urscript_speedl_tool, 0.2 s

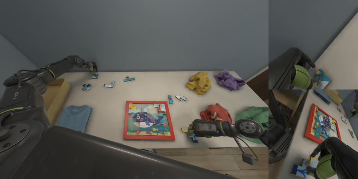R 334 560 93, 0 100 0, -97 0 26, 14, tips 15 26 124, 15 68 126, 7 44 74, -10 40 66, -22 39 59. L -349 560 596, 0 100 0, -29 0 -96, 15, tips 15 -26 125, 15 -67 126, 6 -44 74, -10 -40 66, -22 -39 59. Base. Camera 605, 0 81 59, 100 0 0

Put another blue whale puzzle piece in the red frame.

speedl(in_tool([-0.002, 0.001, -0.001, 0.00, 0.00, 0.00]), a=5) # right
rq_move(217) # right
set_thumb([0.000, 0.000, 0.000]) # right
set_index([0.000, 0.000, 0.000]) # right
set_middle([0.000, 0.000, 0.000]) # right
set_ring([0.000, 0.000, 0.000]) # right
set_little([0.000, 0.000, 0.000]) # right
speedl(in_tool([-0.002, -0.002, -0.001, 0.00, 0.00, 0.00]), a=5) # left
rq_move(216) # left
set_thumb([0.000, 0.000, 0.000]) # left
set_index([0.000, 0.000, 0.000]) # left
set_middle([0.000, 0.000, 0.000]) # left
set_ring([0.000, 0.000, 0.000]) # left
set_little([0.000, 0.000, 0.000]) # left
set_base([0.000, 0.000, 0.00])
